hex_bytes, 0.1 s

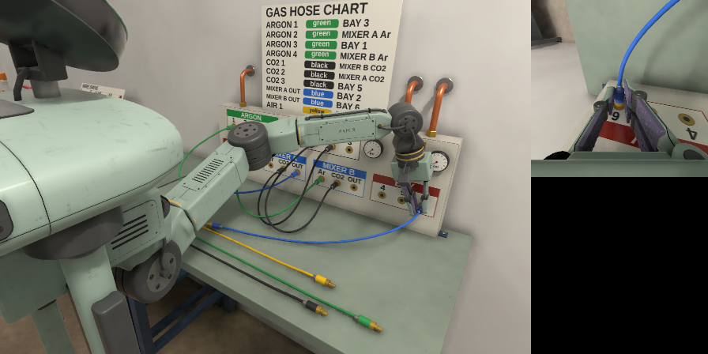R 398 419 744, 33 94 3, -78 25 57, 15. Base. Camera 519, 0 41 91, 100 1 0

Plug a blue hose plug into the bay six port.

7E080C804800800800FFF800800800
